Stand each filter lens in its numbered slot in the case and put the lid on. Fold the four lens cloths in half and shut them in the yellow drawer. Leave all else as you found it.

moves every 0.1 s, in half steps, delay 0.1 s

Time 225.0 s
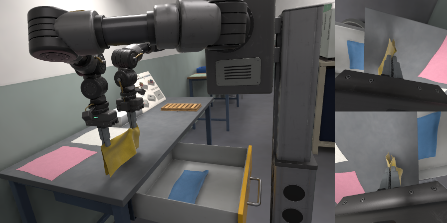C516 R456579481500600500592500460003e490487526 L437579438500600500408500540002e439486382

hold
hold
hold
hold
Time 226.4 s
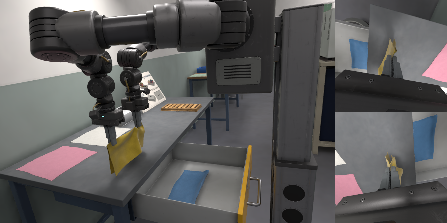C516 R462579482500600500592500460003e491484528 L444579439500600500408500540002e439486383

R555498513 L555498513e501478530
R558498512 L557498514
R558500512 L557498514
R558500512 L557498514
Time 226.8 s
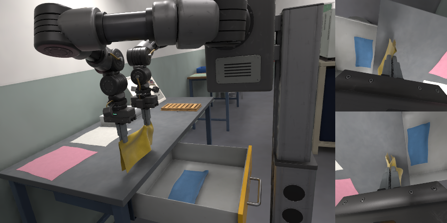C516 R473578485500600500592500460003e493483535 L454579442500600500408500540002e439483388

R558500512 L558498512
R558498512 L559500513
R559498513 L559500515498500499500
R558498512 L559498515
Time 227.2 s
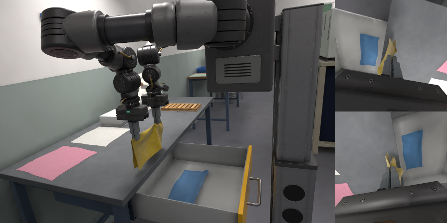C516 R484578487500600500592500460003e494484540 L465578445500600500408500540002e440484395

R558500512 L557498514e505498545
R556504510 L556502512e510486551
R555510507 L556508510e512484556
R555518503 L557516503e511500552
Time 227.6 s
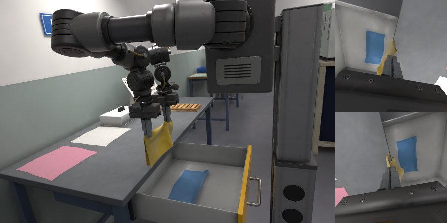C516 R495579489499600500592500460003e496485544 L477579447500600500408500540002e441484404

R553524498e493510484 L555524498e512518546
R549530492501500498500e489504474 L548532493501502498500
R541536489e486512471 L543536489
R538540485 L538540485
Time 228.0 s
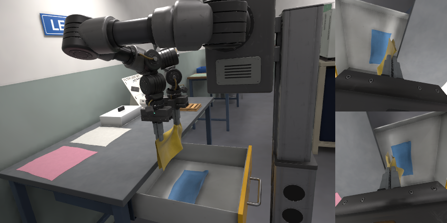C516 R505584489500600500592500460003e495487542 L487584447501600500409501540002e443486414

R536542484 L536542486
R536546486 L534546486
R530548489 L533546487
R526550489 L527550487
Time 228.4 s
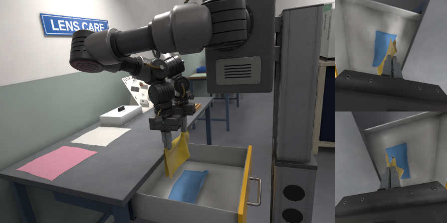C516 R512592486500600500592500460003e493494537 L494592444501600500409501541002e445496418

R521552491 L522554489
R514554493e510562497 L514556493
R508556497e514562503 L510556497e511560489
R504554500 L504552500e512558486
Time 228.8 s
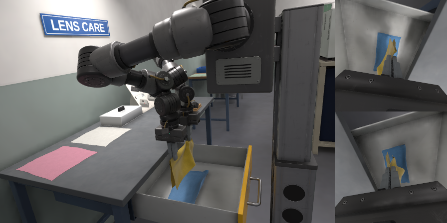C516 R516603484501600500592500460003e494506534 L498603442501600500409501541002e447507419

R502546501 L503548499
R500538500 L501538498
R501532498 L499532497
R500524500 L498524499
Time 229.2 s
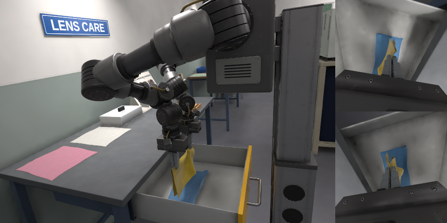C516 R516612484501600500592500460003e497515535 L498612442501600500409501541002e449517416

R500518500 L500518500
L501508503
hold
L500500500
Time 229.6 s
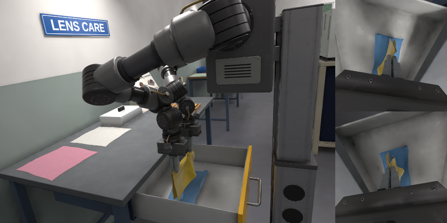C516 R516615484500600500592500460003e498518535 L498615442501600500409501541002e449520414

hold
hold
hold
hold
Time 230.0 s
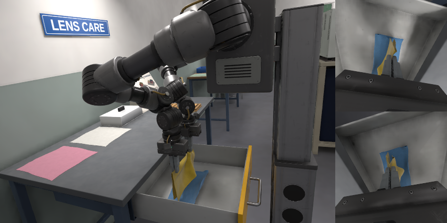C516 R516615484500600500592500460003e498518535 L498615442501600500409501541002e449520414

L502498501
hold
hold
hold
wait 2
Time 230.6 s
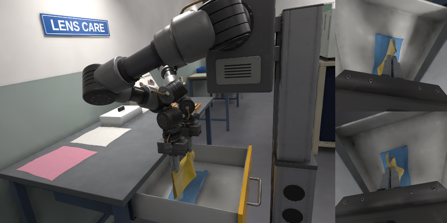C516 R516615484500600500592500460003e498518535 L498615442501600500409501541002e449520415

R503506499 L503506499499498502500
R504514500 L503514497
R509522499 L506522496
R512526498499502502500 L509526495
R515526495 L514528493
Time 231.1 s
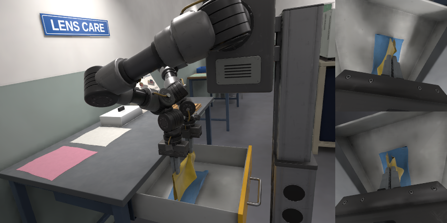C516 R517617484501600500592500460003e499520535 L499617442500600500408500540002e450522415

R520524493 L518526492
R523522490 L523522492
R524520488 L525518491
R524518488 L526518489
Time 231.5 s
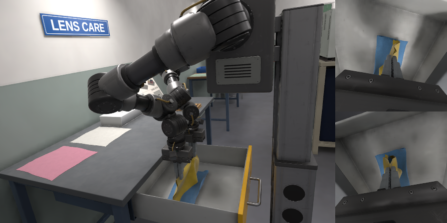C516 R520622482500600500591500459003e500526534 L502622440500600500408500540002e452527414

R523518490 L524518488
R523520490e514532493 L524520488
R523520490e522542498 L523520490
R525520491e520540497 L525520491
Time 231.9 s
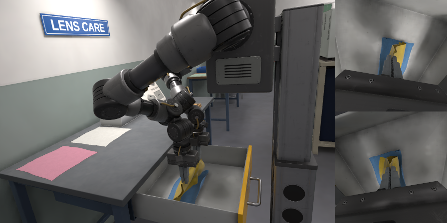C516 R525626480500600500591500459003e502531532 L507626438500600500408500540002e455532415

R525518491e516530491 L523518490e518530499
R524520488 L523518490e520538487
R524518488 L524520488e519536484
R524520488 L524520488e519530490
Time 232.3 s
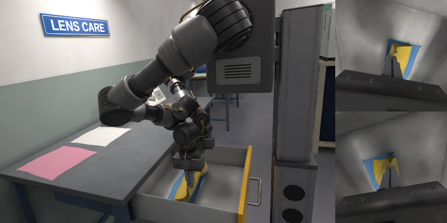C516 R530630478500600500591500459003e506538530 L511630436500600499408500540002e458538414

R523520490 L523520490
R523520490 L523518492
R523518490 L525520491
R523520490 L524520488
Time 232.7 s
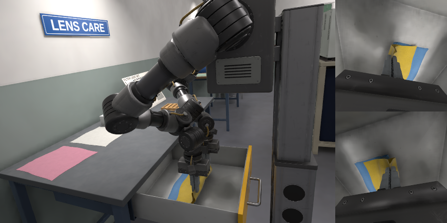C516 R534634476500600500591500459003e508542528 L516634434500600500408500540002e461543412

R523520490e524532494 L524520488
R523520490e532538502 L523518490e522530487
R525520491e530536499 L523520490e525538476
R525520491e524528494 L524520488e525536476
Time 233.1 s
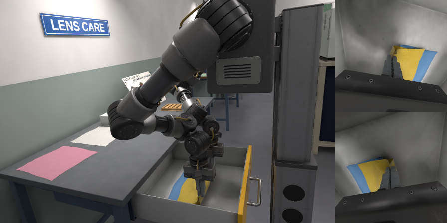C516 R539638474500600500591500459003e512548527 L521638432500600500408500540002e465548411

R523518490 L524520488
R522516489 L522518489
R521516491 L518516492
R516514493 L516512493
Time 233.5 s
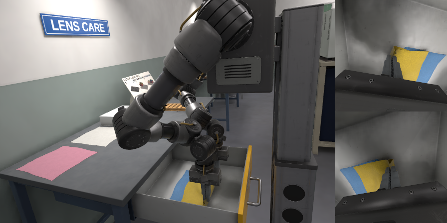C516 R544642472500600500591500459003e516553525 L525642430500600500408500540002e469554408

R510510496e519516501 L512508496
R507504499
L503502499
hold
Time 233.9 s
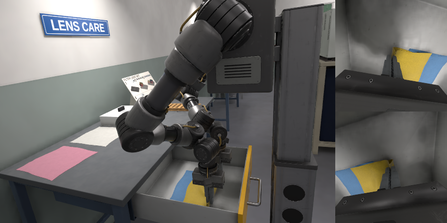C516 R546644471500600500591500459003e519556525 L528643429500600500408500540002e471556407

hold
hold
R501498498500500500532 L501500498499500502533
R501496498 L503498499
R503496497 L504498500
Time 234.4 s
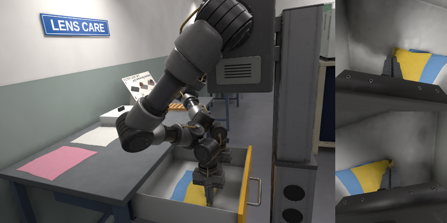C516 R546644471500600500591500459003e519556525 L528643429500600500408500540002e471556407

R505496498 L505496498
R508498497 L505498498
R508498497 L508498497
R510498496 L510498496
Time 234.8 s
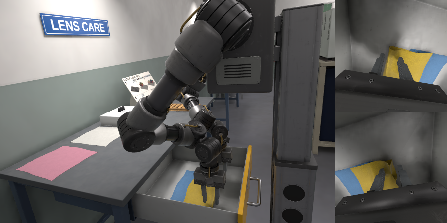C516 R547643471500600500591500459035e519556524 L529643429499600499408500540035e472557408

R513498494 L515496495
R515496495 L515496495
R515494495 L515494495
R513488494 L514488493
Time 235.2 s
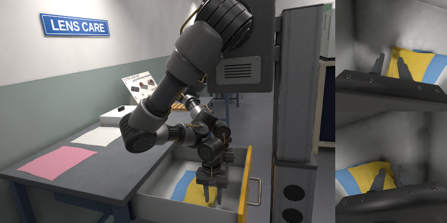C516 R549642470500600500591500459035e520557523 L531642428499600500408500540035e474558409

R511482494 L511482494
R509472495e479486472 L509472495e501494524
R505462498e460468460 L505462498e499484540
R498446499e440446446 L502454501e499482540
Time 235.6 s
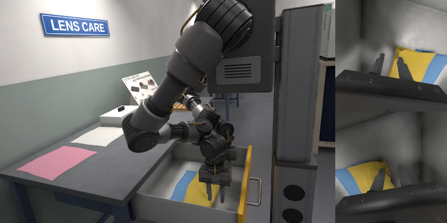C516 R552639469500600500591500459035e519557520 L533639427499600500408500540035e475558411

R495436502e441442448 L497466501e498488525
R495454502e462460465
hold
R499498502
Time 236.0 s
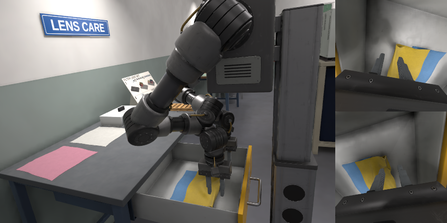C516 R551629469499600499591500459035e509547511 L533632427500600500408500540035e474556416

hold
hold
R491482507500496500540e479474494 L488480502500502500540e484476519
R481462516500494500540e461446491 L474460505501504498540e469448544
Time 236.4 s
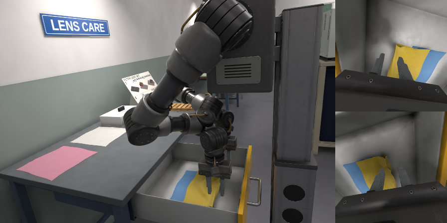C516 R551628469500600500591500459035e509547511 L533633427499600499408500540035e475556417

R468438530500492500540e449424503 L458436507501506498540e453408569
R460426540501490498540e445406513 L449422510500508500540e449382583
R452420543500486500540e444390521 L440412510500512500540e450360577
R448422544502484501535e454392533 L438416510500516500540e446370543
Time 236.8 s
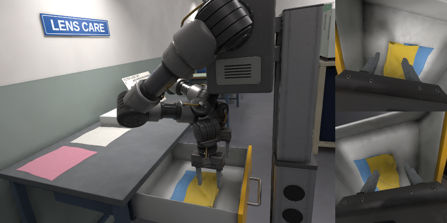C516 R545618474500600500593500464075e500533511 L526621428500600500410500543067e467540429

R443430544504478501500e468406554 L430424508499522502529
R438440546504470501500e483414569 L425432511499528502500
R435450545503466503500 L419442513500534504500
R435456543503466503500 L420450515500536504500
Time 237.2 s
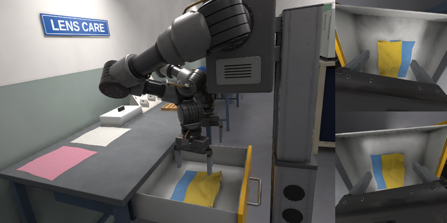C516 R534604483499600501598502479110e493514520 L513606430499600500417499556110e456517432

R438460542503466503500 L422456516500536504500
R439460540503464503500 L422456516500536504500
R436460541505464504500 L421454514502536505500
R434460540504464506500 L420454515501536507500
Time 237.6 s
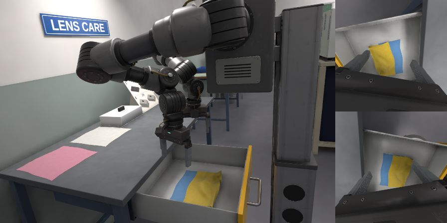C516 R522595491496600502600504503110e494501535 L497597433496600501433497574110e446502419

R433464542504466506500 L419460515501534507500
R432470541507466505500 L420466517499534508500
R428478540509466506500 L416474520498534510500
R423486536510466506500 L415484524497534512500e494468467
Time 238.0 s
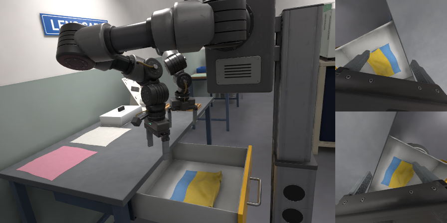C516 R509588500492600504596506527110e498491547 L481588436492600503453494588110e441491406

R419492536511468509500 L410492524498534514500e495476474
R417496535512468507500 L412494525498534514500e496486479
R417496535513468510500 L410494524498534516500e495500474
R417494534513468510500 L412496525498532516500
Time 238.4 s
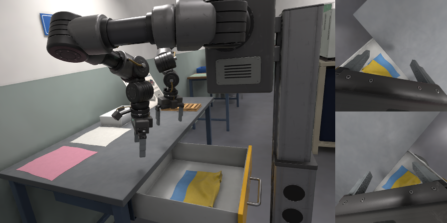C516 R493586507486599509587508548110e500487552 L464586441484599504476492597110e440486400

R419494534513466510500e504484506 L412496525498532516500
R417496535512466507500e506494511 L412496527498532516500
R417496535512468507500e506502511 L413496528497534514500
R417496535511468509500 L413496528497534514500
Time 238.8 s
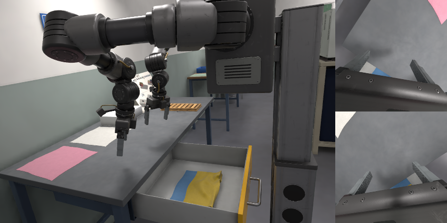C516 R477585514478597514574507567110e501484554 L447585446475597507498493600110e440486396

R417496534511468509500 L413496528498532514500
R417494534511468509500 L412494525498532516500
R413496534513468510500 L410496526498532516500e498498499
R412500536513468510500 L408500530498532514500e499500502
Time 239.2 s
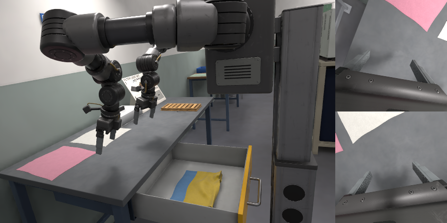C516 R460584521470594516557504582110e502485556 L430584451468594511521496598110e440486394

R410510537510474508500 L406512535501526513500
R407522538508482507500 L405526537502518512500
R407534538505490509500 L406534540503510510500
R412542536503496508500e484540470 L409538539503504508500e503528520
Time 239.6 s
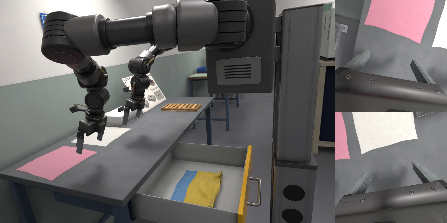C516 R442586528463591517542500591110e501487555 L411586458462591516538500592110e440488396

R419542534503498508500 L419540536503500508500e510542551
R428536529 L426538533
R445530523502500505500e490548472 L445530530502500505500
R458522518e497542481 L459522520
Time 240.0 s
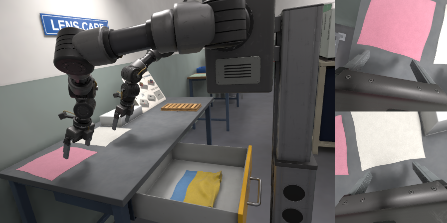C516 R426594535459589518539499592110e498495548 L394594465459589518540500592110e441496405

R478512506e501526492 L480512511
R493504501
hold
hold
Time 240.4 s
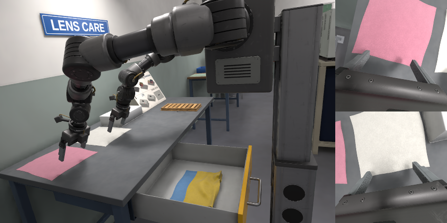C516 R420597538457589519539500592110e497501545 L389597468458589519540500592110e443500409

L500500500
hold
R500502500 L497502501
R492516503 L494516504500502500500
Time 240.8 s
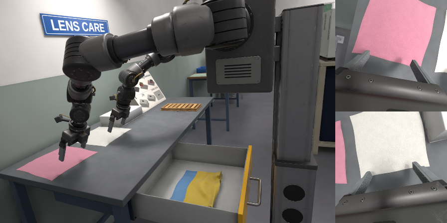C516 R420597537457588519540500592110e497501545 L389597468457588519540500592110e443500409

R485532505499500502500 L489530506499506502500
R482542508 L484542509499508502500
R480542507 L481540510499508502500e515548517
R483536506 L484538507500506500500e516548515
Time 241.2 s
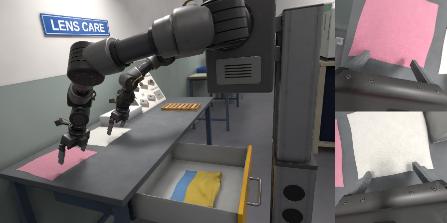C516 R418602538457588518540500592110e497506542 L387602469457588520543500590110e444505412

R486528503 L489528506500506500500e514540512
R492514503 L494514504
hold
hold
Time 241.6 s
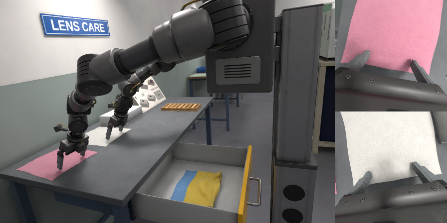C516 R415608539457588518540500592110e496512537 L384608470459588521546500589110e447513415

R502498501500502500500
hold
hold
R501502498 L500502500
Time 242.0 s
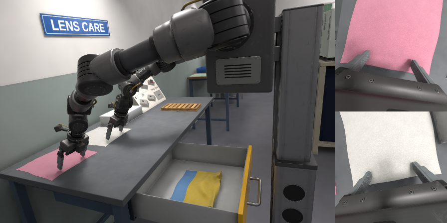C516 R415608540457588519540500591110e496512537 L384608470458588521546501589110e447513415

hold
R500504500 L500504500
R500504500 L500504500
R500506500 L503506499
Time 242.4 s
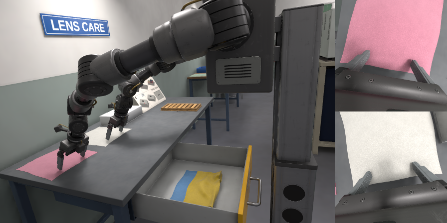C516 R415608539457588519540500591110e496512537 L384608470458588521546501589110e447513415

R500506500 L502504501
L500504500
hold
hold
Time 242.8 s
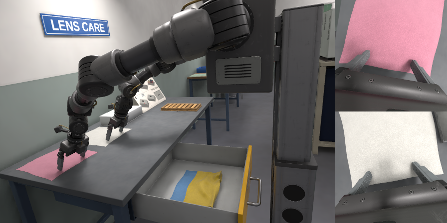C516 R415609539457588519540500592110e496513536 L384609470458588522546500589110e447514415

hold
R500502500
R500504500
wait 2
L503506499
R503504499
R505506498 L507504499
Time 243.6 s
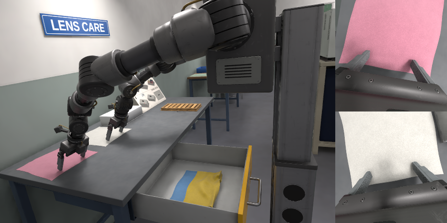C516 R415609539457588519540500592110e496513536 L384609470458588522546500589110e447514415

R510504496 L510504496
R516504493 L516506493
R521506491 L521504491
R526506489 L526504489
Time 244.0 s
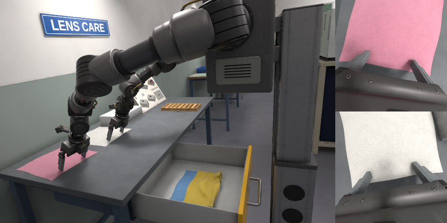C516 R417609539456588519540500592110e497512538 L385609470458588522546500589110e447513413

R531504487 L531504487499498497500
R536504484 L534504486
R537504483 L538506485
R537506483 L539504483
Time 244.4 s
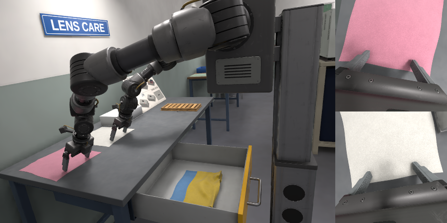C516 R422609536456588519540500591110e498511542 L391609467458588521545500589110e445511408

R538504481 L541504484500498500500
R539504483 L539504483
R537504483 L536504484
R531506487 L532506485
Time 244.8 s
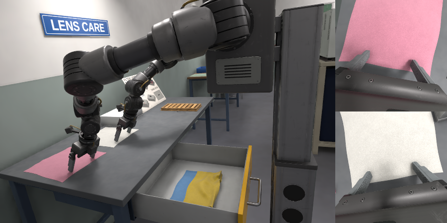C516 R429609533456588519540500591110e500509547 L398609465457588521544500590110e443510403

R527506487 L528506490
R521504491 L521506491
hold
hold
